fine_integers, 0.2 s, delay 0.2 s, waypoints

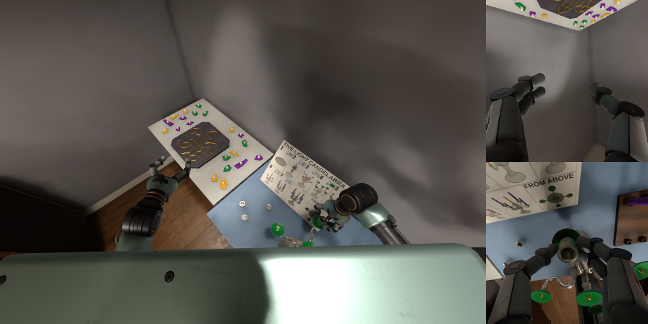R 270 -331 999, -3 2 -100, -83 -56 1, 27, tips 0 -23 146, 12 23 146, -12 21 146. L 451 243 1176, 96 -8 -25, 13 98 17, 68, tips 0 43 146, 12 -41 147, -12 -42 147. Base. Camera 121 -3 1683, 54 -1 -84, -2 -100 0
27017,-33131,99873,-27699,14675,628,2745,0,-2277,14554,1152,2255,14585,-1151,2102,14629,45065,24271,117643,2385,18114,683,6756,0,4320,14558,1151,-4110,14683,-1152,-4181,14699,0,0,0

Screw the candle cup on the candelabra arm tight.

26971,-33038,99920,-30867,4681,552,2845,0,-2353,14456,1152,2188,14574,-1151,2142,14623,44981,24246,117676,2380,18109,678,6784,0,4354,14554,1151,-4143,14685,-1152,-4213,14701,-48,37,1
